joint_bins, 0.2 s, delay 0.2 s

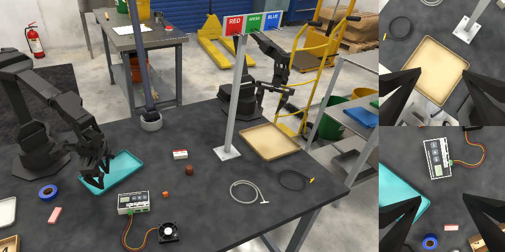R joints 33 1 107 -1 65 145, 376 -268 132, 11 5 -99, 92 -37 9, 66. L joints 0 -31 133 17 65 116, 296 413 161, 22 -27 -94, -85 -53 -5, 66. Camera 969 -264 742, -72 34 -60, 42 91 2

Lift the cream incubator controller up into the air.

130 144 121 129 127 124 255 149 134 125 123 130 129 255
